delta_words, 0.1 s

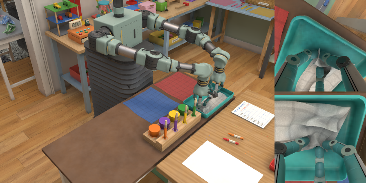R 355 988 1229, 0 100 0, -97 0 -24, 18, tips 0 -33 147, 12 6 147, -4 1 148. L 481 988 1362, 0 100 -1, 97 0 25, 18, tips 0 5 147, 11 -7 148, -29 -18 146. Base. Camera 1009, -1 59 81, 100 1 0

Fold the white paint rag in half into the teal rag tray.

R down 5 tipaway 0 close 9t500510497i488494493m514494491 L down 5 tipaway 0 close 15t500496498i494504497m503503500 B500500500
